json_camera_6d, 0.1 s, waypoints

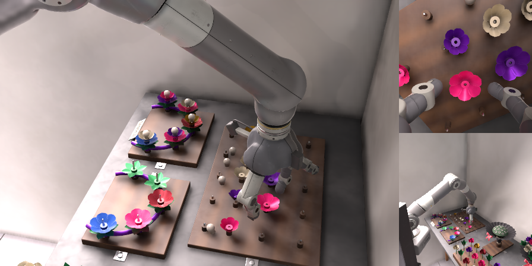R 139 131 999, 3 77 63, 68 -48 55, 68, tips 0 -46 176, 30 123 159, 0 44 178, -30 123 159. Base. Camera 1565, 0 -79 -61
{"arm": {"position": [0.139, 0.131, 0.999], "rotation": [-0.730, -0.416, 0.542, 0.683, -0.478, 0.552], "gripper": 0.068, "thumb": [0.000, -0.046, 0.176], "index": [0.030, 0.123, 0.159], "middle": [0.000, 0.044, 0.178], "ring": [-0.030, 0.123, 0.159]}, "base": [0.000, 0.000, 0.000]}

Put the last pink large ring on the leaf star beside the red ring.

{"arm": {"position": [0.139, 0.135, 1.002], "rotation": [-0.724, -0.420, 0.547, 0.689, -0.475, 0.547], "gripper": 0.041, "thumb": [0.000, -0.032, 0.176], "index": [0.030, 0.126, 0.156], "middle": [0.000, 0.031, 0.178], "ring": [-0.030, 0.125, 0.156]}, "base": [0.000, 0.000, 0.000]}
